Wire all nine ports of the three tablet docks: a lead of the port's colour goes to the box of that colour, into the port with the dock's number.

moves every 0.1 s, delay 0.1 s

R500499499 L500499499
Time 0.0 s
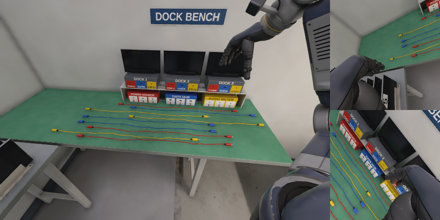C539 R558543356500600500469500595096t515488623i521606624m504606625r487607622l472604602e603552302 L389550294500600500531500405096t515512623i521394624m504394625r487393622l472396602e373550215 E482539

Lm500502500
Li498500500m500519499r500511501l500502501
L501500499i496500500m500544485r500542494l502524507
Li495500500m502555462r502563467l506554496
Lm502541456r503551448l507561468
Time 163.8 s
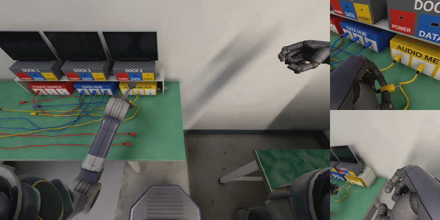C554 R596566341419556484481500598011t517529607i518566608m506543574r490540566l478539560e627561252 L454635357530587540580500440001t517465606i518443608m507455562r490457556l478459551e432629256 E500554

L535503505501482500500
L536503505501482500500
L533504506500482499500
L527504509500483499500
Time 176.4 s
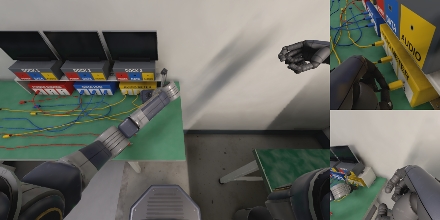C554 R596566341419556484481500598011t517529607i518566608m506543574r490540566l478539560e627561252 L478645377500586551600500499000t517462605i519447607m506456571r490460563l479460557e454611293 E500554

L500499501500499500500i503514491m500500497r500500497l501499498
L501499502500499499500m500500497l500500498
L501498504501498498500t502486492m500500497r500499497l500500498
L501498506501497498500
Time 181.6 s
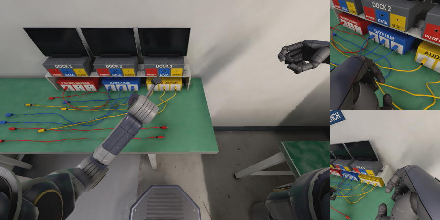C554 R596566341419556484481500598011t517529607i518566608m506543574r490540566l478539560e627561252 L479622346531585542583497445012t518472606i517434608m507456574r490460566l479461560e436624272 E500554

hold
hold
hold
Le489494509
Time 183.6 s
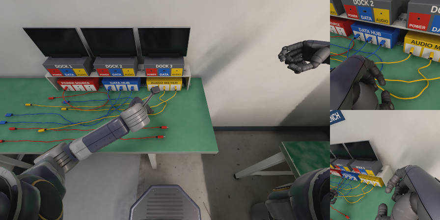C554 R596566341419556484481500598011t517529607i518566608m506543574r490540566l478539560e627561252 L481626342540586533567498426003t518466605i518440606m506457573r490460565l478461559e413612278 E500554

L506510490500517501500r500500501
L505510490500518500500
L504510491500518500500e480491487
L505510491501517500500e481488491
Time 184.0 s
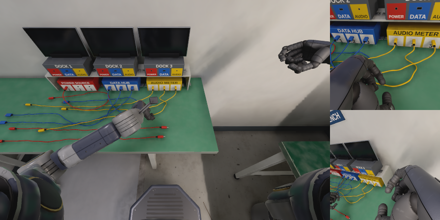C554 R596566341419556484481500598011t517529607i518566608m506543574r490540566l478539560e627561252 L484631338546586522545499411007t518469607i518437608m506456574r490460566l478461559e405611271 E500554

L505510491501517500500
L505510491500517500500
L505510491500517501500
L505509492500516501500
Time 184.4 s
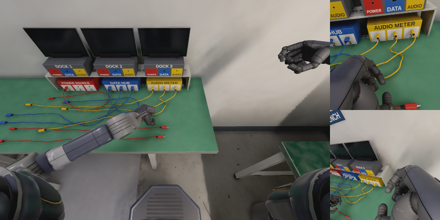C554 R596566341419556484481500598011t517529607i518566608m506543574r490540566l478539560e627561252 L487636334550586510520500402007t518469607i518437608m506456574r490460566l478461559e398606268 E500554

L505508493500515500500
L503506494500511499500
L501504496500507500500
L501502497500504500500
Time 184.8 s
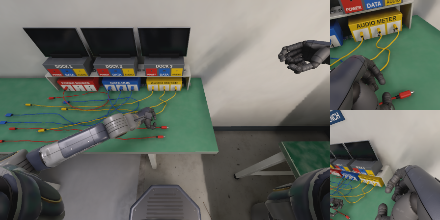C554 R596566341419556484481500598011t517529607i518566608m506543574r490540566l478539560e627561252 L489639331550586500501500400007t518469607i518437608m506456574r490460566l478461559e393601268 E500554

hold
hold
L506507499
L513515498e512512505
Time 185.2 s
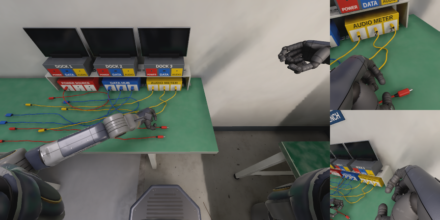C554 R596566341419556484481500598011t517529607i518566608m506543574r490540566l478539560e627561252 L490640331550586499499500400007t518469607i518437608m506456574r490460566l478461559e392600269 E500554

L517521498e516515505
L517522499
L513519499
L507513499
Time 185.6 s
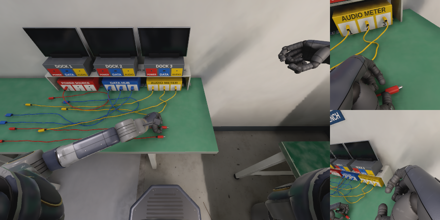C554 R596566341419556484481500598011t517529607i518566608m506543574r490540566l478539560e627561252 L497649330550586499498499400007t518469607i518437608m506456574r490460566l478461559e399606270 E500554

L502506498
hold
hold
hold
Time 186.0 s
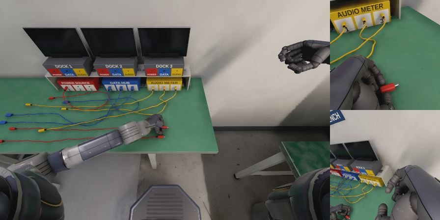C554 R596566341419556484481500598011t517529607i518566608m506543574r490540566l478539560e627561252 L498652330550586499499500400007t518469607i518437608m506456574r490460566l478461559e401608269 E500554

Lt500495500i501505500
hold
Li501505500
Lt500502499i500501499
Lt500498497i500505497m500500498r500500499l501500499
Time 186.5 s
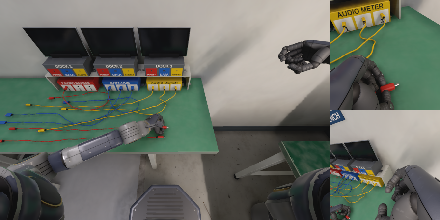C554 R596566341419556484481500598011t517529607i518566608m506543574r490540566l478539560e627561252 L498651330550586499499500400001t518465607i519441608m506456574r490460566l478461559e401608269 E500554

Lt501492495i502509495m500500497r500500497l501500497
Lt501488494i502511494m500500497
Lt501489495m500500497r500500497
Lt501488494i502511494m500500497r500500497l501499498
